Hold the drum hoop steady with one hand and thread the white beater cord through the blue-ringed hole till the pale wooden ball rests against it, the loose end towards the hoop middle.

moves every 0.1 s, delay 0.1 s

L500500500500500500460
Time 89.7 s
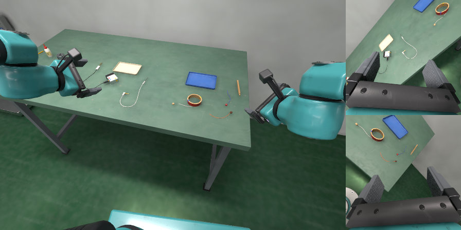C550 R571594349496557582569442544094 L431588372544551574543560433094

R496505510499497502500 L511505505497504500460
R489512525497493506500 L527512512493511500460
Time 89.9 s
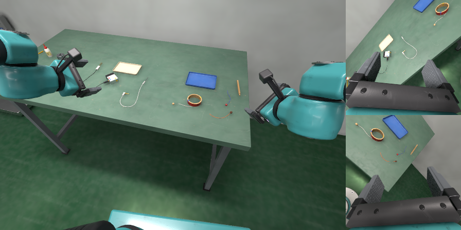C550 R571594349495557582569443544094 L431589372545551573543559432086

R485518534496491508500 L538517518490515500460
R484519536496491509500 L540518518489516501460
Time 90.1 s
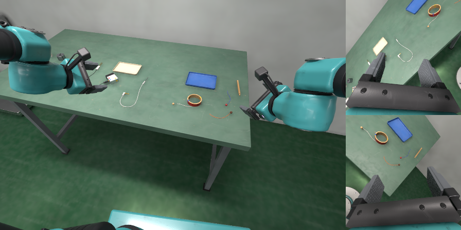C550 R568598356487559580569448550094 L439592376552556565536555424068

R483519536496490509500 L539519517489514503500
R483519535497490509500 L538519517490513504500
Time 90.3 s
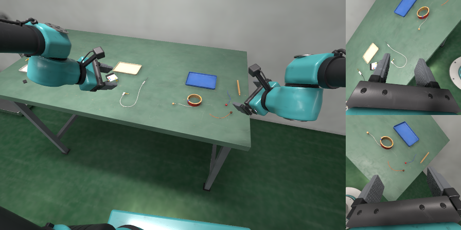C550 R565602364478560577569454556094 L447596380558562553526549416050

R482519534497490510500 L539520518489513505500
R482519534497490510500 L538521517489512506500
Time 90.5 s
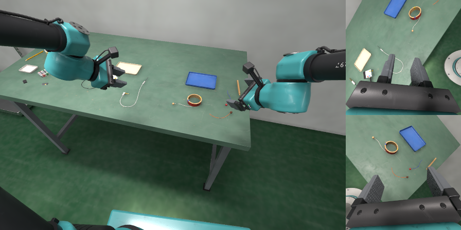C550 R561607371468560573568460562094 L456600383560568542515542411033

R482519534497489510500 L537521517490510508500
R482520533497489510500 L536521518490509510500
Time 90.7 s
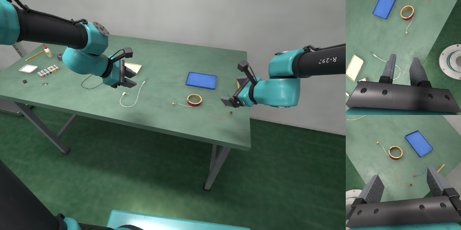C550 R557611379458559569565467568094 L464605387560574531505535407033

R481521532497490509500 L536522518491508511500
R480522531497490509500 L534523517492507511500
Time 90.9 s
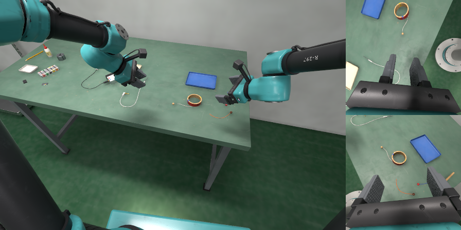C550 R553615386448557564561473574094 L472609391555581521496528404033

R480523530497489509500 L534524517492506512500
R480523529497489509500 L533525517493505514500
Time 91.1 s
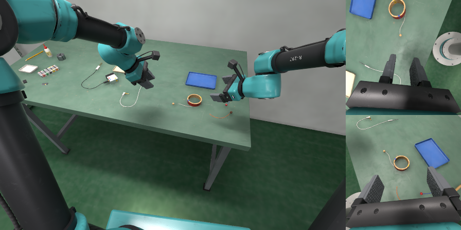C550 R549620393440555558557479579094 L479615394549586514489521403033

R479525528497489509500 L532527517495504515500
R478526526497489509500 L531528517496503515500
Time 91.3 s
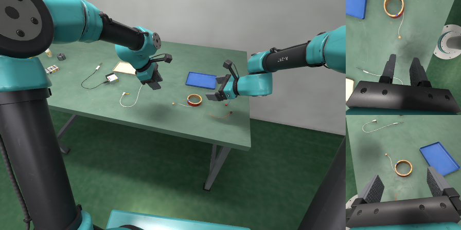C550 R544625399431552551551485585094 L487620398539592507483515403033

R477526523498489509500 L528530516496502516500
R476528521497488509500 L527533516497501517500
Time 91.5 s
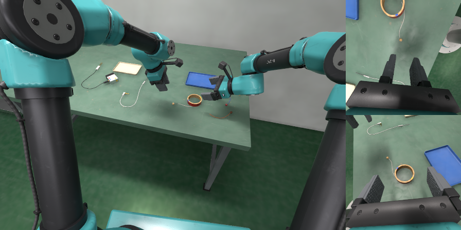C550 R540631405424548544545490589094 L493626401528596504480510403033

R475530517496487508500 L522537513498500517500
R475530512496488507500 L514540509498499517500
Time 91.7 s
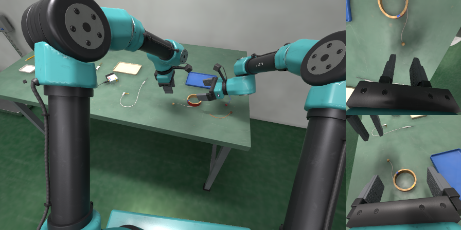C550 R534637409417544535536495593094 L499634405515599501478505403033

R480523507497491506500 L508532505499499513500
R491510503 L503514502500500506500
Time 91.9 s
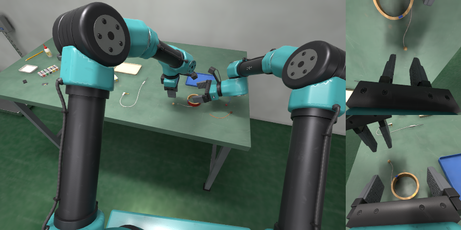C550 R529644412412540526528499596094 L501643406503600500478500402033

hold
hold
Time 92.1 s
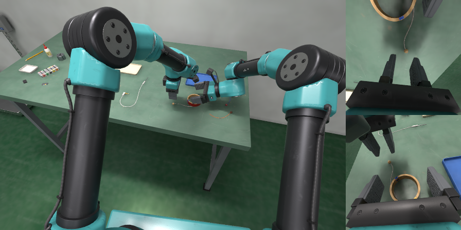C550 R528645412411539524526500596094 L502645407500600500478500402033

R500501499500500500500
R500505498500498500500
R501509498500497500500
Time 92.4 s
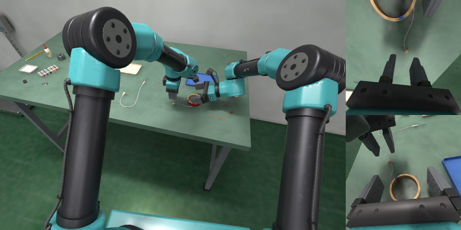C550 R528645412411539524526500596094 L502644406500600500478500402033

R501511498500497500500
R500511499500497500500
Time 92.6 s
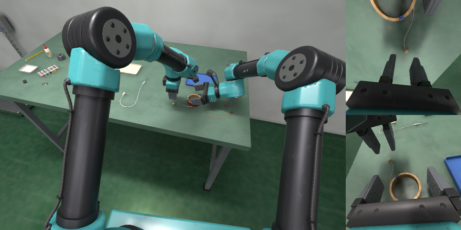C550 R528647411411539522524500597094 L502644406500600500478500402033

R500511499500497500500
R500510499500497500500
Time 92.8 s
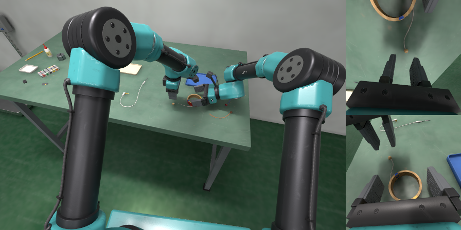C550 R528650411410539520522500598094 L502644406500600500478500402033

R500506500500498500500
hold
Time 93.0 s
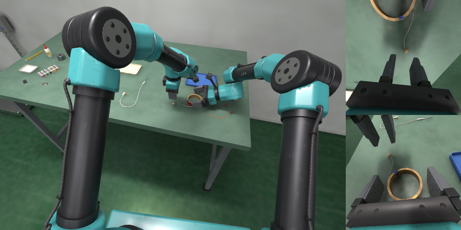C550 R528652411410539518520500598094 L502644406500600500478500402033

hold
R500500500500500500476
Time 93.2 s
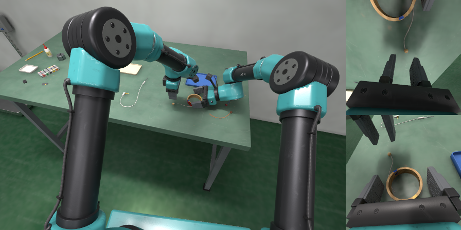C550 R528652411410539517519500598094 L502644406500600500478500402033

hold
hold
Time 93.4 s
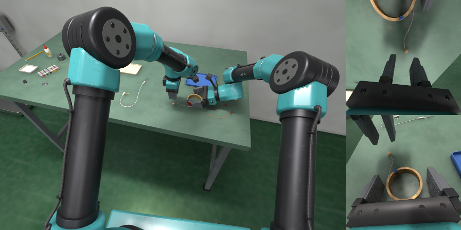C550 R528652411410539517519500598088 L502644406500600500478500402033

hold
hold
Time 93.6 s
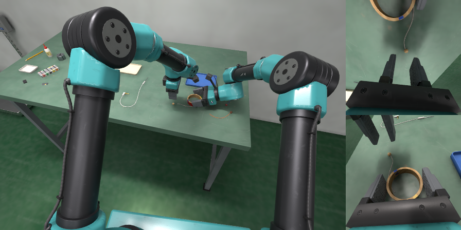C550 R528652411410539517519500598075 L502644406500600500478500402033

hold
R500500500500500500493
R500500500500500500504
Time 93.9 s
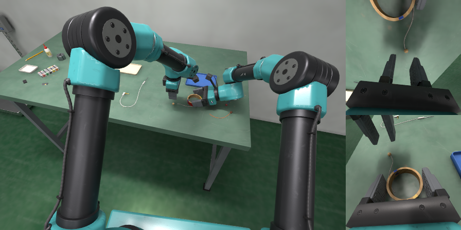C550 R528652411410539517519500598075 L502644406500600500478500402033

hold
hold
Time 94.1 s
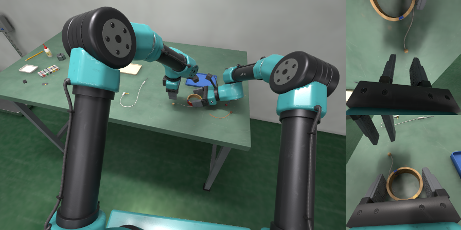C550 R528652411410539517519500598075 L502644406500600500478500402033

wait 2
R500495500
R501490499 L503500499
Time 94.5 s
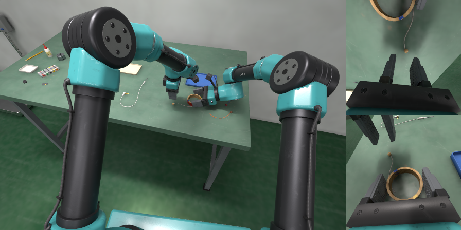C550 R528652411410539517519500598075 L502644406500600500478500402033

R509484496500505500500 L515501497500497500500
R519482492500510500500 L529502494500494500500
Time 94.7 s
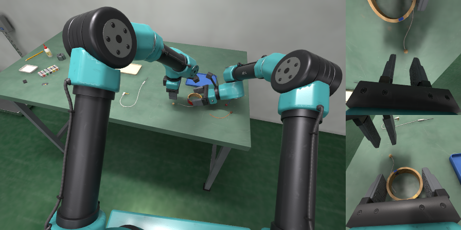C550 R528650411410539518520500598075 L503644406500600500479500402033

R528488489500512500500 L535504492500494500500
R531496487500511500500 L534507493500494500500
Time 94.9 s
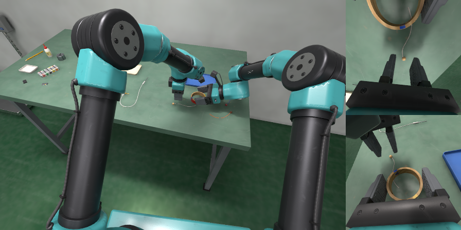C550 R533650406412539526528500596075 L510650402500600500485500401033

R533502486500511500500 L530514494500493500500
R530503486500511500500 L525518494500494500500
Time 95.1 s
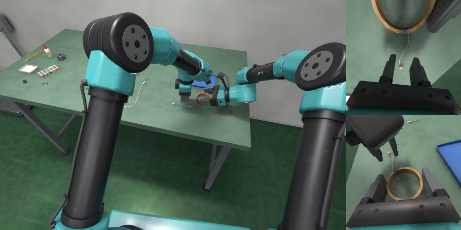C550 R540645405414539534537500593075 L517647403500600500488500401033

R519503492500507500500 L514513497
L505504499500499500500
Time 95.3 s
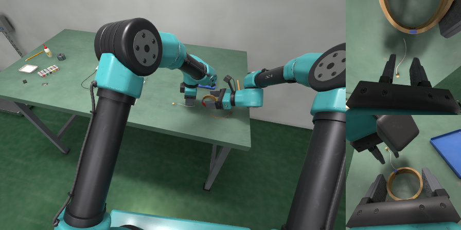C550 R546646402417539540544500590075 L522651402500600500492500400033

hold
hold
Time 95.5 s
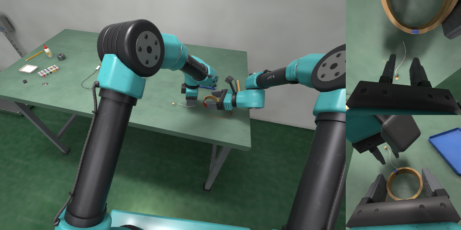C550 R547646402417539541544500590075 L522651402500600500493500400033

L498505499500500500487
L497511497
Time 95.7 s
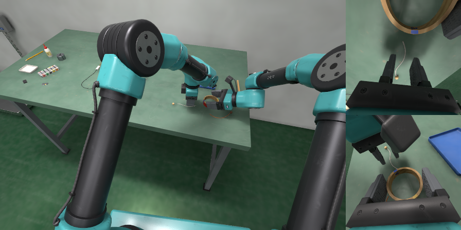C550 R547646402417539541544500590075 L522652402500600500493500400033

L498514497
L499514499
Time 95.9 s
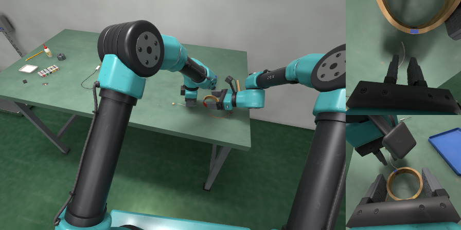C550 R547646402417539541544500590075 L522654401500600500493500400020

L499514500
L500512500
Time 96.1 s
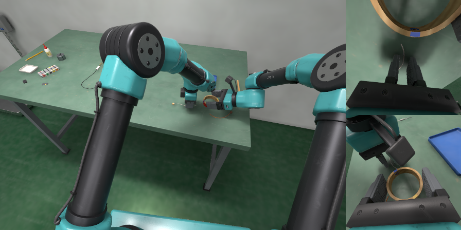C550 R547646402417539541544500590075 L521658401500600500493500400020

L500507500
L500502500
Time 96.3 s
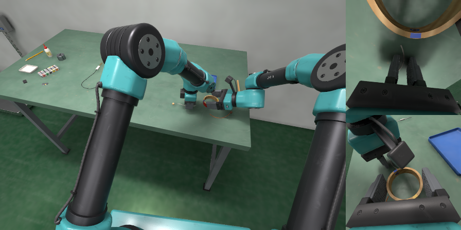C550 R547646402417539541544500590075 L521658401500600500493500400020

hold
hold
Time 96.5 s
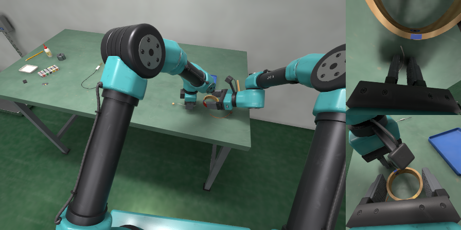C550 R547646402417539541544500590075 L521659401500600500493500400020

hold
hold
L500501501
L500501501500500500480
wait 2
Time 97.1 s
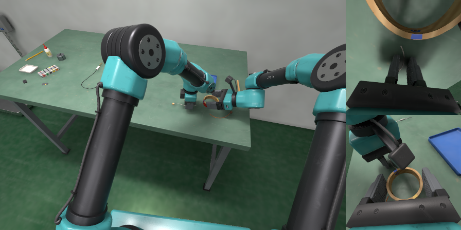C550 R547646402417539541544500590075 L521659401500600500493500400016

hold
hold
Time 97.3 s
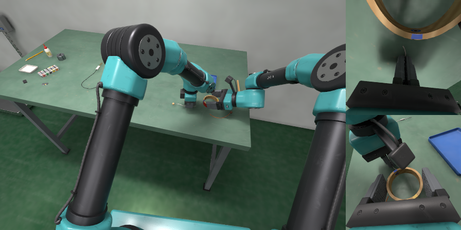C550 R547646402417539541544500590075 L521659401500600500493500400001

hold
L501495500500500496500
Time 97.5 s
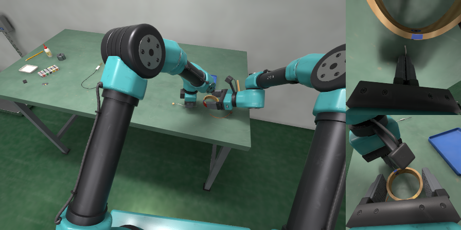C550 R547646402417539541544500590075 L521659401500600500493500400001

L503490499500500491500
L504488499499500487500
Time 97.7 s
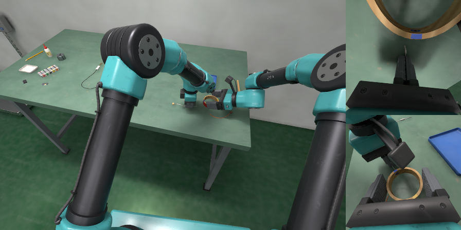C550 R547646402417539541544500590075 L522658401502600500493500400001

L506490498498501484500
L507491498499501483500
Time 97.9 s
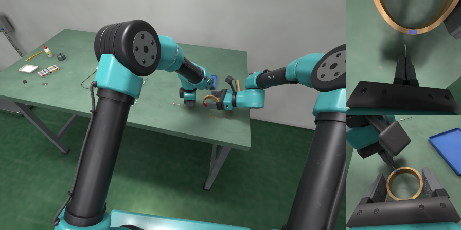C550 R547646402417539541544500590075 L523655401511599499493500400001

L508494497499501483500
L507496498498501482500
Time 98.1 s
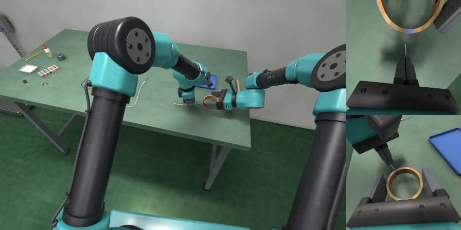C550 R547646402417539541544500590075 L524653400524597498492500400000

L506497499499501483500
L503498499499500490500
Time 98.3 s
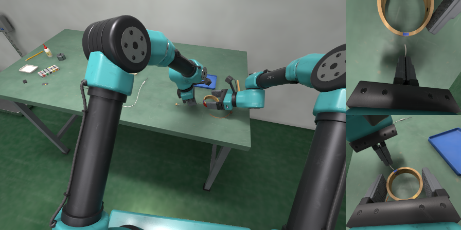C550 R547646402417539541544500590075 L526653400537593496491500400000

L501499500
L500500500500500499500
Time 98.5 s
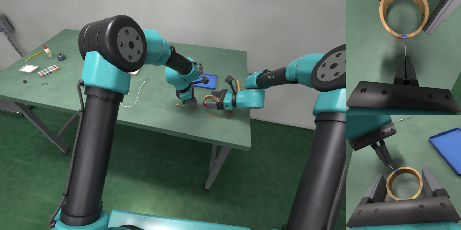C550 R547646402417539541544500590075 L527652399545589496491500400000

hold
hold
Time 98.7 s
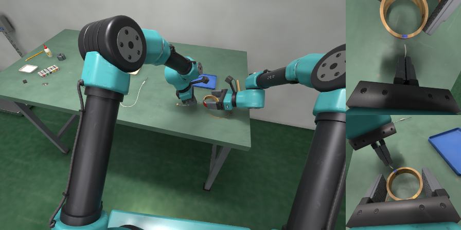C550 R547646402417539541544500590075 L527652399545589496491500400000

hold
hold
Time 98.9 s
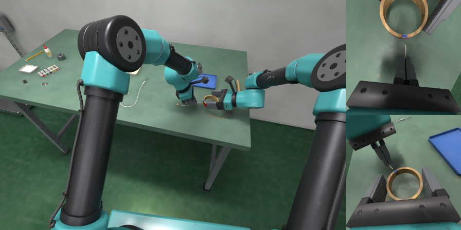C550 R547646402417539541544500590075 L527652399545589496491500400000

hold
hold
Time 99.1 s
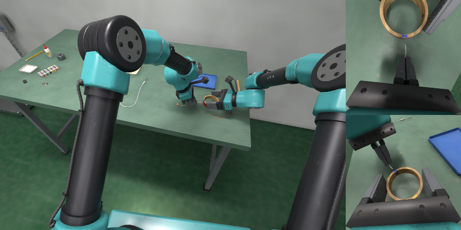C550 R547646402417539541544500590075 L527652399545589496491500400000

hold
hold
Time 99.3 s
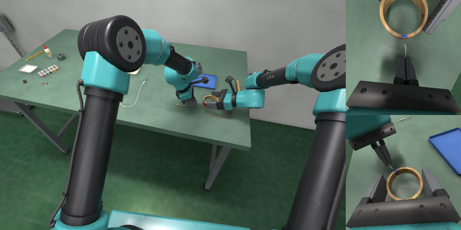C550 R547646402417539541544500590075 L527652399545589496491500400000

hold
hold
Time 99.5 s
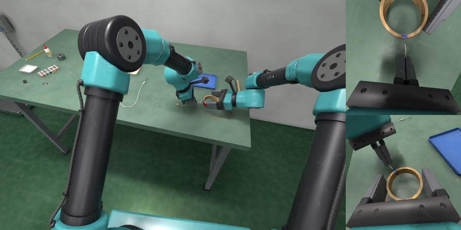C550 R547646402417539541544500590075 L527652399545589496491500400000

hold
L501501501
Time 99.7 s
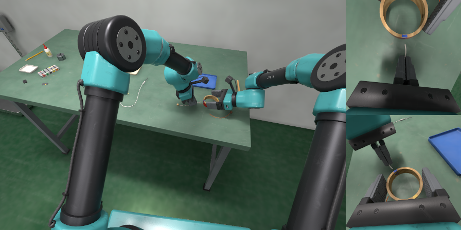C550 R547646402417539541544500590075 L527652399545589496491500400000

L503502502
L504502502
